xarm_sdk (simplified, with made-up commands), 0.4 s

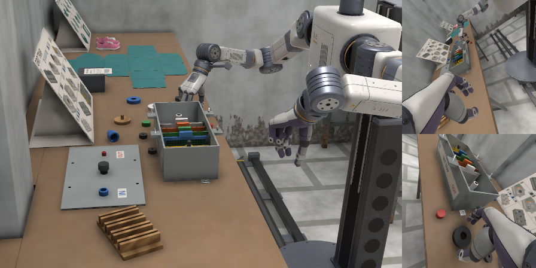R 477 -278 39, 0 0 -100, 72 69 0, 70, tips 15 4 124, 24 90 125, 7 89 125, -10 41 66, -22 39 59. L 380 481 219, 1 0 -100, -26 96 0, 35, tips 15 -22 125, 24 -71 125, 6 -72 126, -10 -40 66, -21 -39 59. Base. Camera 792 1525 752, -17 -90 -40, -98 18 3
right.set_servo_cartesian([477.3, -277.7, 39.2, 179.9, 0.1, 133.7])
right.set_gripper_position(624)
right.move_thumb(14.9, 4.1, 124.3)
right.move_index(23.6, 89.6, 125.5)
right.move_middle(6.7, 89.4, 125.2)
right.move_ring(-9.8, 40.5, 65.6)
right.move_little(-21.7, 39.4, 59.1)
left.set_servo_cartesian([380.3, 480.6, 219.5, -179.9, 0.4, -164.7])
left.set_gripper_position(308)
left.move_thumb(15.2, -21.7, 124.7)
left.move_index(24.1, -71.4, 125.4)
left.move_middle(6.1, -71.6, 125.7)
left.move_ring(-9.8, -40.1, 66.0)
left.move_little(-21.1, -38.7, 59.2)
base.move(0.0, 0.0, 0.0)

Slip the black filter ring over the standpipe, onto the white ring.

right.set_servo_cartesian([477.6, -278.1, 30.2, 179.8, 0.2, 133.7])
right.set_gripper_position(543)
right.move_thumb(14.9, 9.1, 124.3)
right.move_index(23.6, 84.6, 125.5)
right.move_middle(6.8, 84.4, 125.2)
right.move_little(-21.5, 39.5, 59.2)
left.move_thumb(15.4, -21.5, 124.7)
left.move_index(24.2, -72.3, 125.6)
left.move_middle(6.1, -71.5, 125.7)
left.move_ring(-9.9, -40.1, 66.1)
left.move_little(-20.8, -38.8, 59.3)
base.move(0.0, 0.1, 0.0)
